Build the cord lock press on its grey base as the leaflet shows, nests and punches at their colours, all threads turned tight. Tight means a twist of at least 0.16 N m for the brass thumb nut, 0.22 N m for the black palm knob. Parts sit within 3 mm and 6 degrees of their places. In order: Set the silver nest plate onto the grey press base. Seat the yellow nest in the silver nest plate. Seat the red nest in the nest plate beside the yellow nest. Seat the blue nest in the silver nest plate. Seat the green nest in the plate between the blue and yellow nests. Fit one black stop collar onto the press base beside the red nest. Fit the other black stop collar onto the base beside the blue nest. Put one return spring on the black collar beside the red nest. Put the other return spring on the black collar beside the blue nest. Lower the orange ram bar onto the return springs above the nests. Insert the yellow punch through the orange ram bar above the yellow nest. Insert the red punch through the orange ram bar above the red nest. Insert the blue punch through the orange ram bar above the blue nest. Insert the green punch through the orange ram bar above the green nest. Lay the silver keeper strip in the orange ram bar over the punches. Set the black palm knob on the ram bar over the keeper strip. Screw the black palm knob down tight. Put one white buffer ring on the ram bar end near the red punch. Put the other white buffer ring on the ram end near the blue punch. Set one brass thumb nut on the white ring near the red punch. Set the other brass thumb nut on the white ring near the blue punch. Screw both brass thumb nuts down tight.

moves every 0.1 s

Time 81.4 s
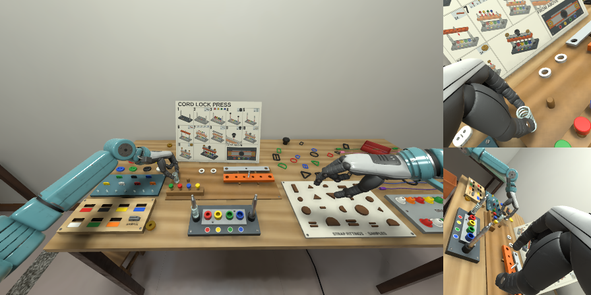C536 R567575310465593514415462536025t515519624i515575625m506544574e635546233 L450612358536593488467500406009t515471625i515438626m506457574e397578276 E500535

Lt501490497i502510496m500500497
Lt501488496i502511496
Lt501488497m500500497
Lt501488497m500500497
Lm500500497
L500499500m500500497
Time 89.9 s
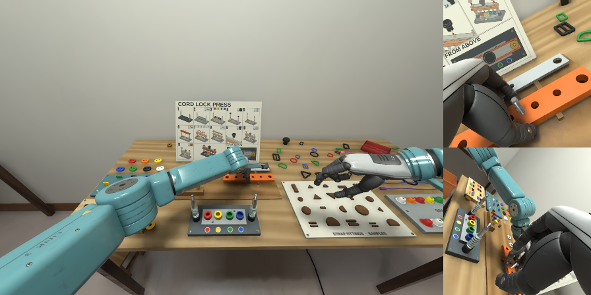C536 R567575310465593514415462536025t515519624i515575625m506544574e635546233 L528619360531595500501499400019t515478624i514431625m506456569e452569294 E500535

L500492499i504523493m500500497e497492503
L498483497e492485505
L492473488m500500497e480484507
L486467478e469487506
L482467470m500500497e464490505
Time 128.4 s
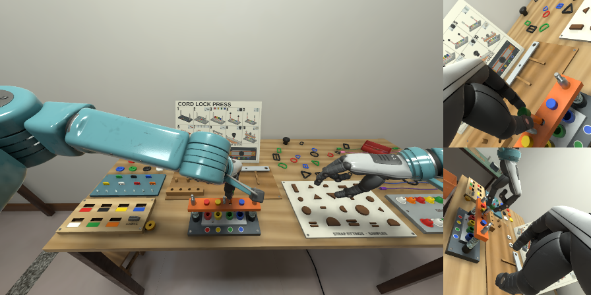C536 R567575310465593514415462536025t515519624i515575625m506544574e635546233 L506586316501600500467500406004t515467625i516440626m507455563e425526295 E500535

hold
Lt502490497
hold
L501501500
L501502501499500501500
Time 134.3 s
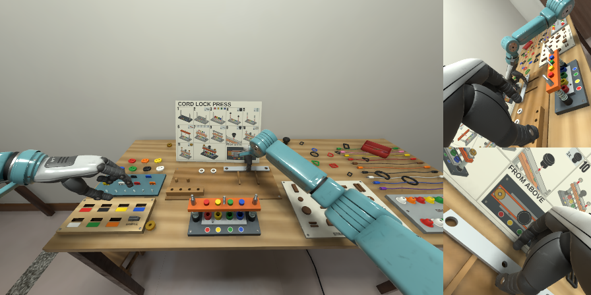C536 R528616375499600501498499600027t515518624i515576625m506544574e572577291 L436575308534593516416538460025t515481625i516426626m506456574e364543231 E500535

hold
R500504500t500501500i500499500
R499508500499501499500t500505500i500495500
R499509500
R500507500t500505500i500495500
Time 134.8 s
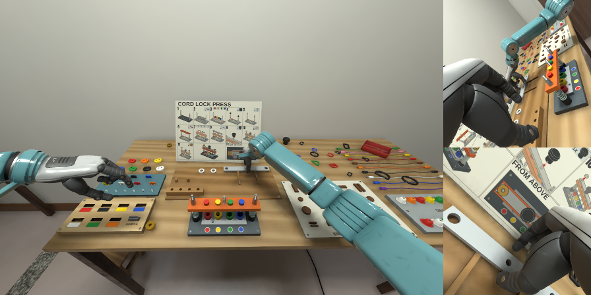C536 R528618375500600500499500600021t515521624i516572626m506544574e571577291 L436575308534593515416537461025t515481625i516426626m506456574e364543231 E500535

R500505500t500504500i500495500
R500502500t500504500i500495500
Rt500504500i500495500
Rt500504500i500495500
Rt499500500i500499500
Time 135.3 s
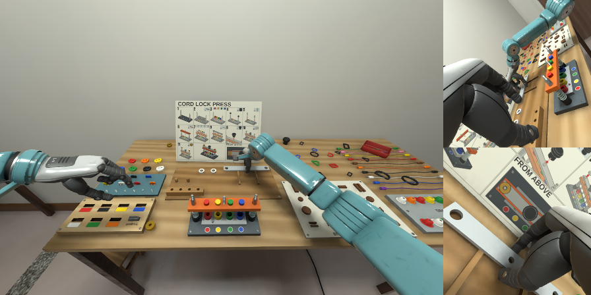C536 R528620375500600500499500600014t516526625i516567626m506544574e571578291 L436575308534593515416537461025t515481625i516426626m506456574e364543231 E500535

Rt500505498i500494498m500500499
Rt500512497i501488496m500500497
Rt501516496i502485495
Rm500500497
Rt502516496i502486496m500500497
R500498500m500500497
R500490500m500500497
R498479498e505491503
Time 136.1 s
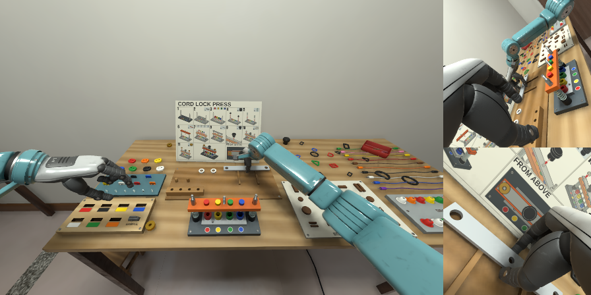C536 R528618375500600500499500600012t515527624i515565625m506544568e571577291 L436575308534593515416537461025t515481625i516426626m506456574e364543231 E500535

R490467489t501515496m500500497e506490502
R482462477e505492502 L500499500
R474465468m500500497
R470472463500500500500
R469478459m500501498
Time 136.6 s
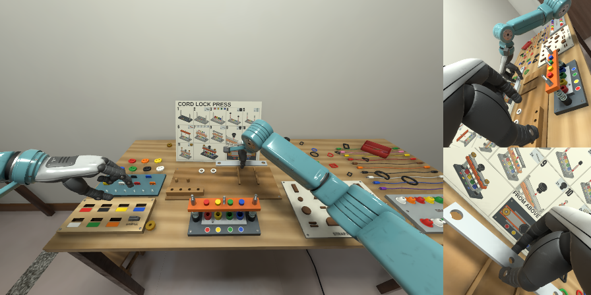C536 R518601363500600501499499600012t515527624i515565625m506544564e572574292 L436575308534593515416537461025t515481625i516426626m506456574e364543231 E500535

R470480456
R474480453e494500501
R478480452e499492504
R482480450499499501500e500490504
R486480448e501485505
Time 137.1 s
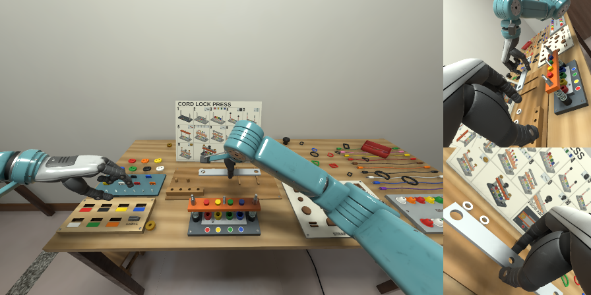C536 R506591338499600501498499600012t515527624i515565625m506545563e571573293 L436575308534593515416537461025t515481625i516426626m506456574e364543231 E500535

R489482447e502478508
R491487450e501474509
R494496463e501480506
R496504477e501487503
R498505489e501494502
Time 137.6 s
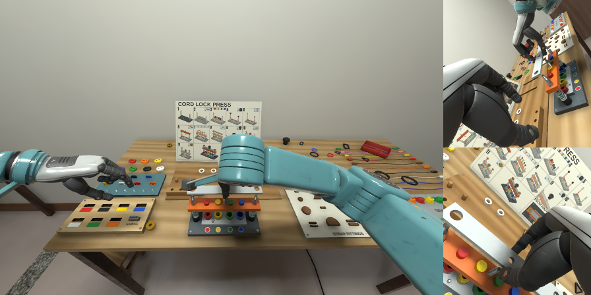C536 R502586317499600501498499600012t515527624i515565625m506545563e572563296 L436575308534593515416537461025t515481625i516426626m506456574e364543231 E500535

hold
R500500500
hold
hold
hold
R500500499e503494501
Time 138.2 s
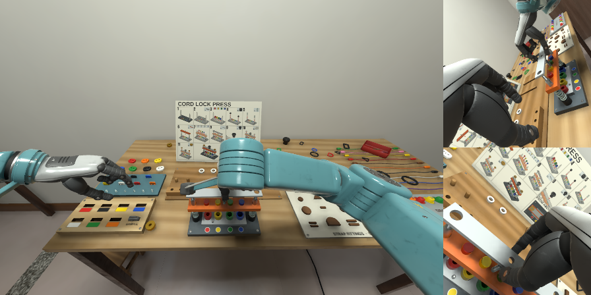C536 R502587316499600500498500600012t515527624i515565625m506545563e572563296 L436575308534593515416537461025t515481625i516426626m506456574e364543231 E500535

R500501499e505491501
R500503500500500501500e505492501
R500504500e504495501
R500505500e503495501
R500504500e503494500
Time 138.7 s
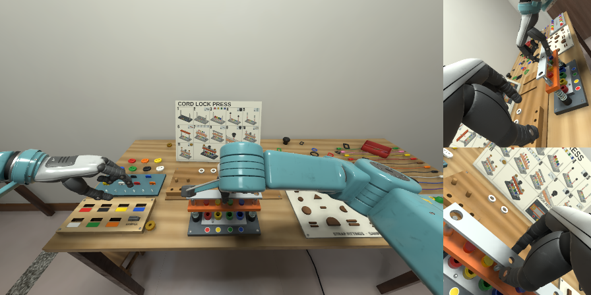C536 R501588315498600500498500600012t515527624i515565625m506545563e574559297 L436575308534593515416537461025t515481625i516426626m506456574e364543231 E500535

R500505500e503494500
R500505500e502494500
R500505500e502495501
R500504500e502494501
R501505500e502495500
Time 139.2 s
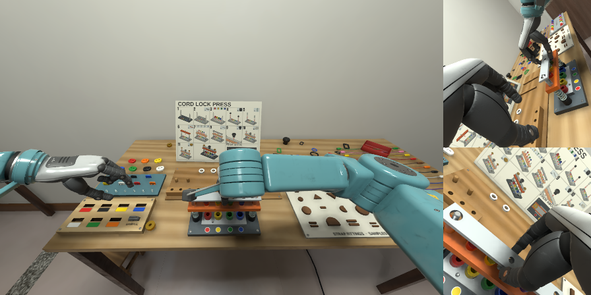C536 R501591316498600500498500600012t515527624i515565625m506545563e575556297 L436575308534593515416537461025t515481625i516426626m506456574e364543231 E500535

R500505500e501497500
R500505500
R500505500
R500505500
R500505499
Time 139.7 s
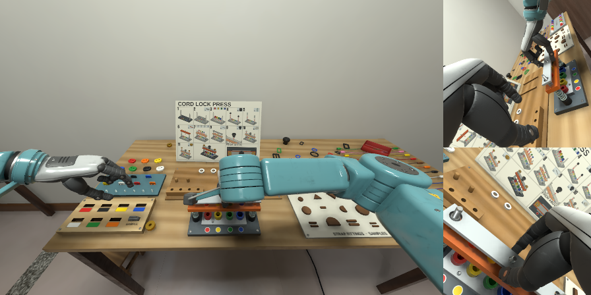C536 R502593316498600500498500600012t515527624i515565625m506545563e576556297 L436575308534593515416537461025t515481625i516426626m506456574e364543231 E500535

R500505500
R500505500
R500504500
R500503500
hold
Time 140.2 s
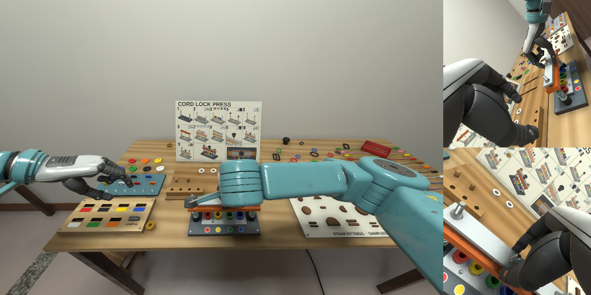C536 R502596316498600500498500600012t515527624i515565625m506545563e576558297 L436575308534593515416537461025t515481625i516426626m506456574e364543231 E500535

R500500500
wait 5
Rt501512497i502488497
R500501500t500505499i501495499
Rt500499500i500501500
R500500500t500499500i500501500
Rt500498500i500502500
R500497500t500498500i500502500
R500490500t500495500i500505500m500500501
R500482500501498500500t500490500i500510500m500499505e501482502
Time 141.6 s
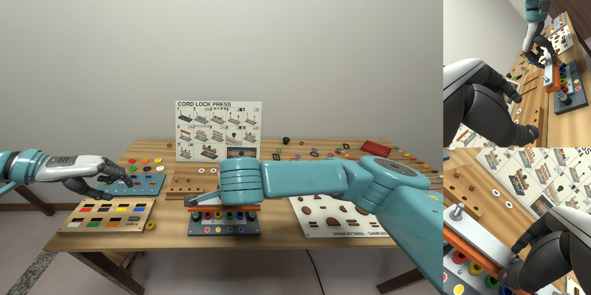C536 R502594315498600500498500600018t515524624i515569625m506545564e576557297 L436575308534593515416537461025t515481625i516426626m506456574e364543231 E500535

R502475499502493500500t500488500i500513500m500498507e509472501
R506470499504487500500m500499507e518474498
R512470498506484501500m500500506e527482494
R518474498506482501500
R524478497506482501500t500499500
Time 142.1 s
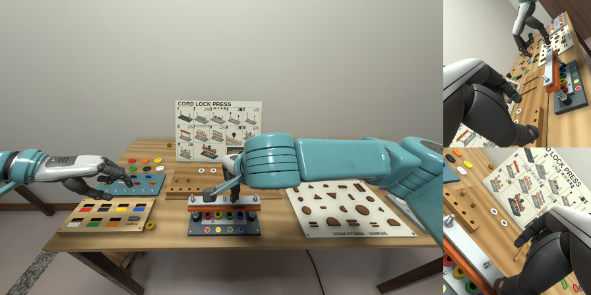C536 R506580315496600508475492597035t515512624i515582625m506543573e587546295 L436574308534593515416537461025t515481625i516426626m506456574e364543231 E500535

R530482496506481502500m500500501e550504475
R538489496505481503500
R544494496505482503500
R547497496505482503500
R547500495505482502500
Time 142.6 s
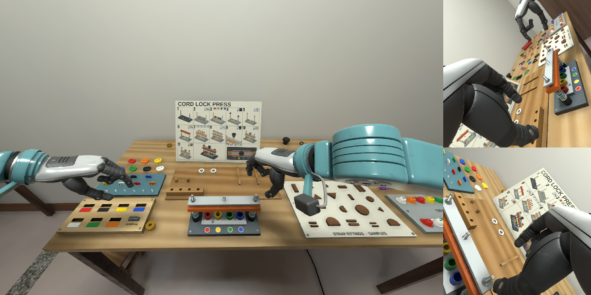C536 R526574313487598515445480581036t515512624i515582625m506543574e616549274 L436575308534593515416537461025t515481625i516426626m506456574e364543231 E500535

R548502495505482503500
R548502496504481504500
R548501497504481504500
R548500497504482505500
R548500497504482505500
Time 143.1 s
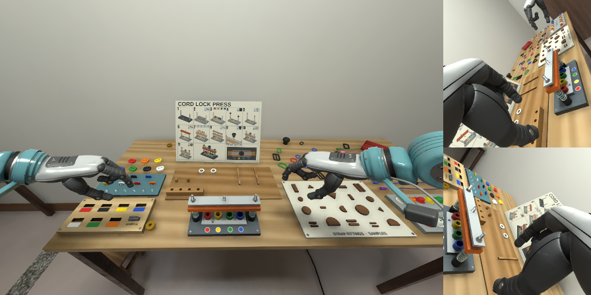C536 R551575311475595516423470557036t515512624i515582625m506543574e633546241 L436575308534593515416537461025t515481625i516426626m506456574e364543231 E500535

R546501497504482504500
R536501497504485504500
R524500498503489503500
R512500499501494501500
hold
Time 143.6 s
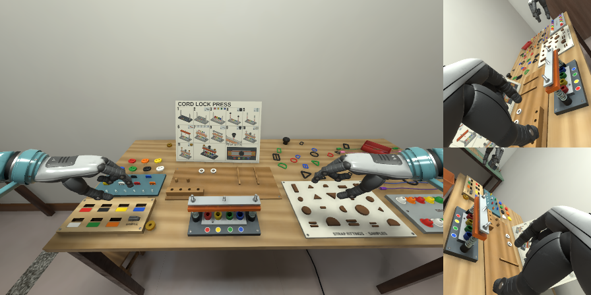C536 R567575310466593515415462537036t515512624i515582625m506543574e635544232 L436575308534593515416537461025t515481625i516426626m506456574e364543231 E500535

hold
hold
B500499501
B500494507
B500485518
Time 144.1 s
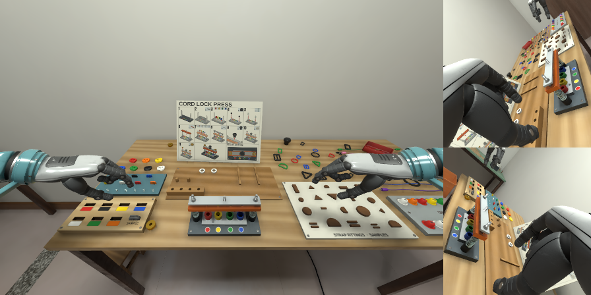C536 R567575310466593515415463537036t515512624i515582625m506543574e635544231 L436575308534593515416537461025t515481625i516426626m506456574e364543232 E500535

B500474532
B500464545
B501455555
R501500500 B502448563
B502444569
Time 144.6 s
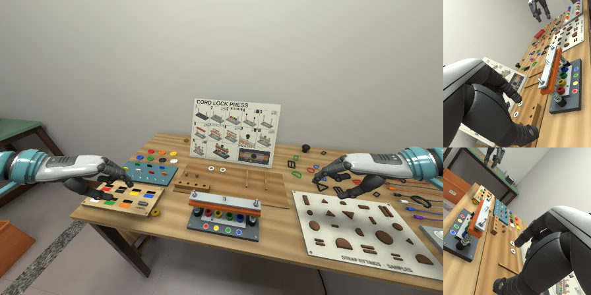C536 R567575310466593515415463537036t515512624i515582625m506543574e633544229 L436575308534593515416537461025t515481625i516426626m506456574e362543235 E500535

B503441573
B503440575
B503441574
B502444569
B502449562
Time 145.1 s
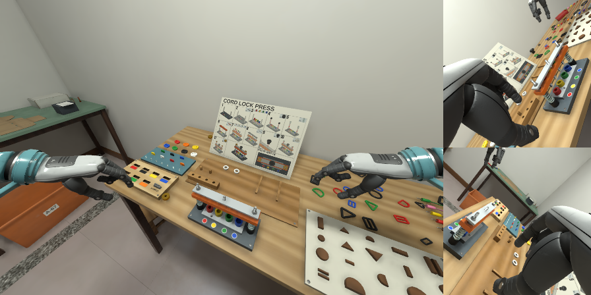C536 R567575310466593515415463537036t515512624i515582625m506543574e633544229 L436575308534593515416537461025t515481625i516426626m506456574e362543234 E500535

B501456554
B501465544
B501475532
B500485519
hold
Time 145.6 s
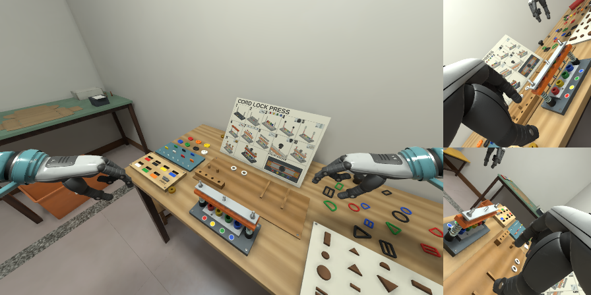C536 R567575310466593515415463537036t515512624i515582625m506543574e635544232 L436575308534593515416537461025t515481625i516426626m506456574e364543231 E500535

hold
hold
hold
hold
hold
hold
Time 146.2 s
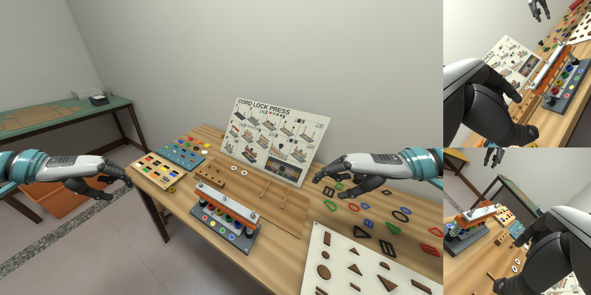C536 R567575310466593515415463537036t515512624i515582625m506543574e635544232 L436575308534593515416537461025t515481625i516426626m506456574e364543231 E500535

R507502504499503499500
R516505510499507499500
R527508516498512498500
R534510521497516497500
R538511524497519496500
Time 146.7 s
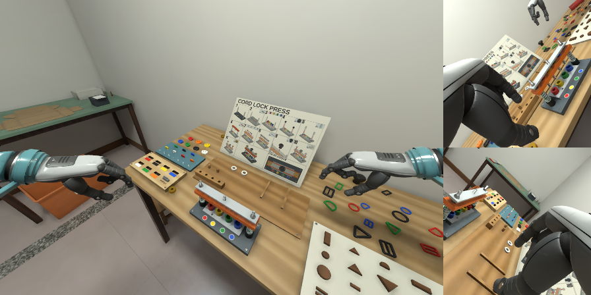C536 R575577315470594517420466548036t515512624i515582625m506543574e635543231 L436575308534593515416537461025t515481625i516426626m506456574e364543231 E500535

R539512525497519496500
R539512524497519496500
R539511524496518496500
R539511525496518496500
R539511525497519496500
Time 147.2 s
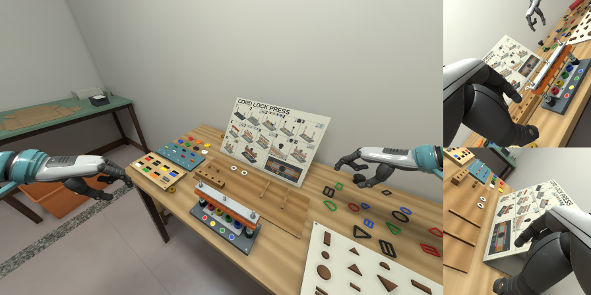C536 R599584329484597518441476577036t515512624i515582625m506543574e635545233 L436575308534593515416537461025t515481625i516426626m506456574e364543231 E500535

R539512524497519496500
R539512525496519497500
R539512525495518498500
R540511525495518498500
R540511525496518498500
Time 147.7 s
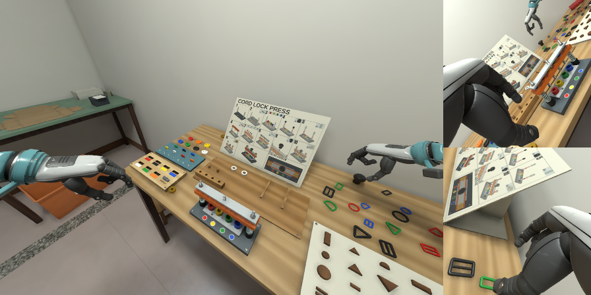C536 R620590342493599514469485594036t515512624i515582625m506543574e633549242 L436575308534593515416537461025t515481625i516426626m506456574e364543231 E500535

R539512526496518499500e492504526
R540515526496518499500e490504531
R540517526496518498500e486508534
R535521523495518498500e483509533
R528522518495518498500e484505530
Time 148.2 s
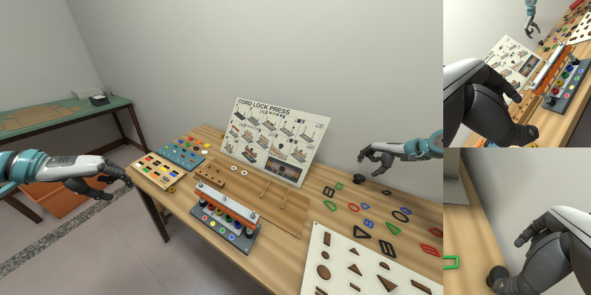C536 R641599355498600506502494600036t515512624i515582625m506543574e626553259 L436575308534593515416537461025t515481625i516426626m506456574e364543231 E500535

R519523513495518499500e486505523
R511523509496516500500
R505522505498510500500
R501519502499505499500
R500512499
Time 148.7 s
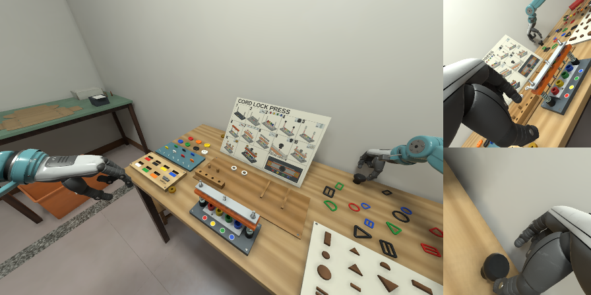C536 R647609359499600501524500597036t515512624i515582625m506543574e621556267 L436574308534593515416537461025t515481625i516426626m506456574e364543231 E500535

hold
R500500500
hold
R499501500t500503500i500497500
R498505500t500505500i500495500
R497510499t500505500i500495500
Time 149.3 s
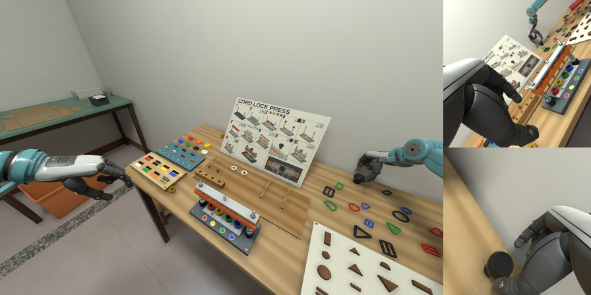C536 R646612359500600500525500597034t515513624i515581625m506543574e621557266 L436574308534593515416537461025t515481625i516426626m506456574e364543231 E500535

R498512499t500504500i500495500
R500511499t500504500i500495500
R500506500t500504500i500495500
Rt500504500i500495500
Rt500499500i500495500
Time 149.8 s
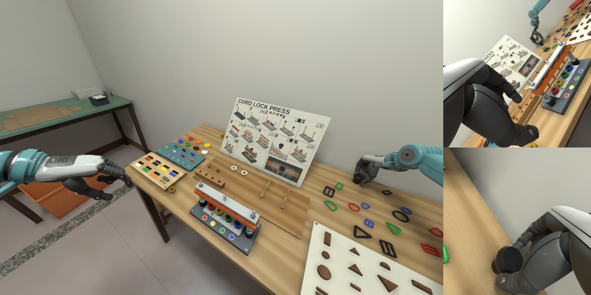C536 R646616358500600500525500597024t515519624i515573626m506543574e621558266 L436574308534593515416537461025t515481625i516426626m506456574e364543231 E500535

Rt501508499i501491498m500500499
R500501500t501519496i502482495m500500497
Rt502528492i503476492
Rt502527493m500500497
Rt502527493i503476493m500500497
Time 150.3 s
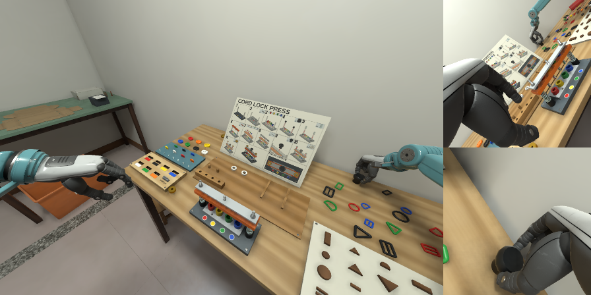C536 R646617358500600500525500597021t515520624i515570625m506543570e621558267 L436574308534593515416537461025t515481625i516426626m506456574e364543231 E500535

Rm500500497
Rm500500497
R500498500
R500490500i504475492m500500497
R500479500501500501500
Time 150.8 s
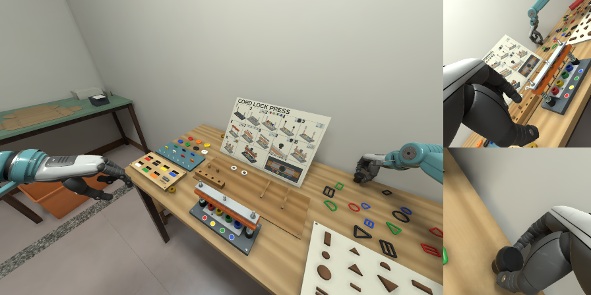C536 R646615358500600500525500597021t515521624i514571625m506544567e621558266 L436574308534593515416537461025t515481625i516426626m506456574e364543231 E500535

R500465500m500500497
R500454500501498500500
R498454498502492499500
R495460496503486499500m500501499
R489466492504483500500
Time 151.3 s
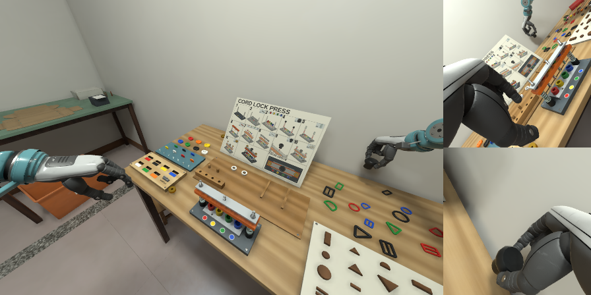C536 R644592358500600504511496599022t515521624i514571625m506544563e624551263 L436574308534593515416537461025t515481625i516426626m506456574e364543231 E500535

R483470489505482500500
R476475484505482501500e512493476
R469480481505482501500e513492474
R463487477504481502500
R458492474504481502500
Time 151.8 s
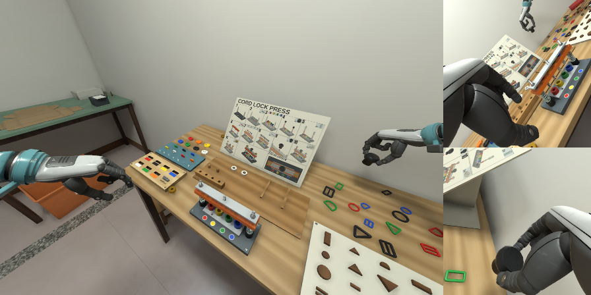C536 R629582348496599513477487596022t515521624i514571625m506545563e631548250 L436575308534593515416537461025t515481625i516426626m506456574e364543231 E500535

R457494473504482502500
R457494473505482502500
R456496473505482502500
R456497473504481502500
R457496473503481503500
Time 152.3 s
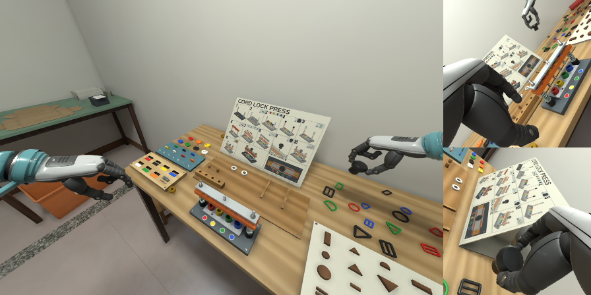C536 R608579335490598519450479584022t515521624i514571625m506545563e634545237 L436575308534593515416537461025t515481625i516426626m506456574e364543231 E500535

R457496474503482504500
R457496474503482505500
R458496474503481505500
R458496475503481505500
R457496475503482504500t500526493
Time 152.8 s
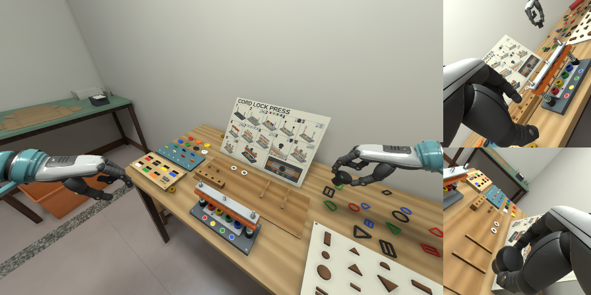C536 R583576320475595519425469559022t515521624i514571625m506545563e635543231 L436575308534593515416537461025t515481625i516426626m506456574e364543231 E500535

R457496475503482504500
R460496475502482504500
R468496480502486504500
R478497487501490503500
R489499494
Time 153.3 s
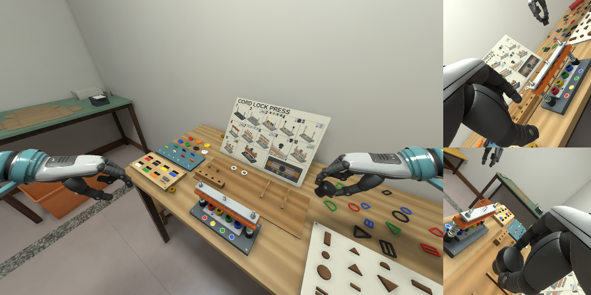C536 R566574310466593515415463537022t513521624i514571625m506545563e635544232 L436575308534593515416537461025t515481625i516426626m506456574e364543231 E500535

R496500498500498500500
hold
hold
B500501499
B500506493
B500515481
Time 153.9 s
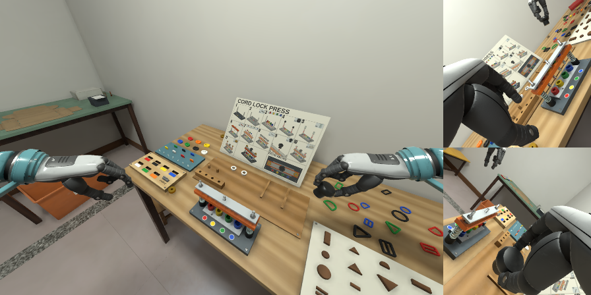C536 R565574309466593515415463537022t513521624i514571625m506545563e635544233 L436574308534593515416537461025t515481625i516426626m506456574e364543231 E500535

Rt503526493 B501526467
B502536455
B503544445
B504551436
B504556430
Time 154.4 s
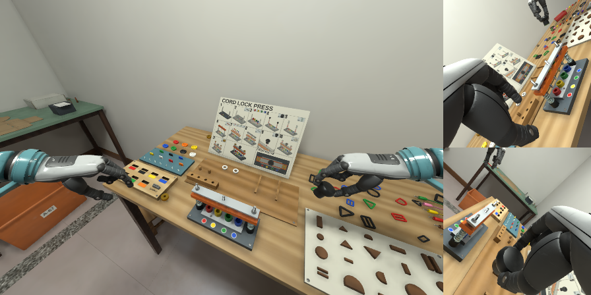C536 R565574309466593515415463537022t514521624i514571625m506545563e635544233 L436574308534593515416537461025t515481625i516426626m506456574e364543231 E500535

B504558427
B505558426
B505557427
B504553432
B503548439
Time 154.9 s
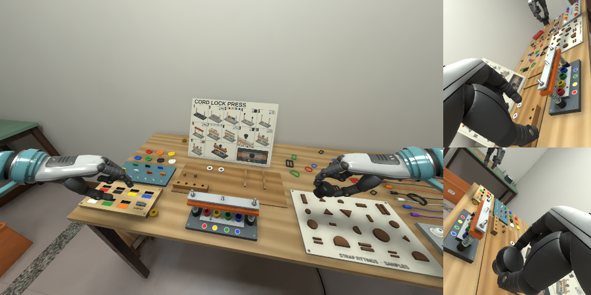C536 R565574309466593515415463537022t514521624i514571625m506545563e635544232 L436575308534593515416537461025t515481625i516426626m506456574e364543231 E500535

B503541448
B502532459
B501522472
B500511485
hold
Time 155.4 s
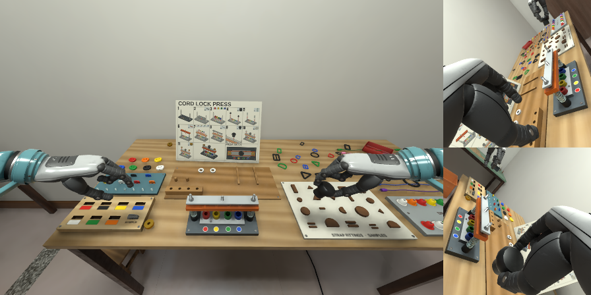C536 R565574309466593515415463537022t514521624i514571625m506545563e635544233 L436575308534593515416537461025t515481625i516426626m506456574e364543231 E500535

hold
hold
hold
hold
hold
